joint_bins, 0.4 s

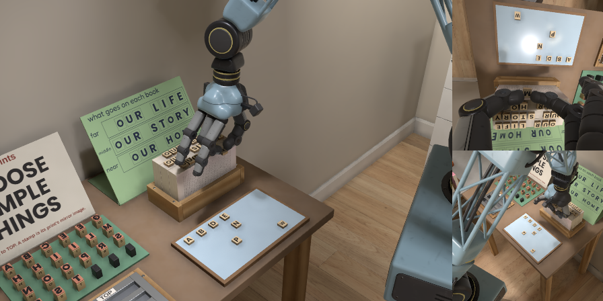R joints 34 33 28 118 -16 32 -70, 622 -82 939, 3 10 -99, 28 95 11, 9, tips 0 -18 157, 30 105 171, 0 15 161, -30 105 170. Torso joints 533. Camera 131 787 1608, 40 -73 -56, -88 -47 -2

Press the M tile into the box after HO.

144 138 132 108 131 140 108 0 128 128 128 128 128 128 128 128 128 128 128 128 128
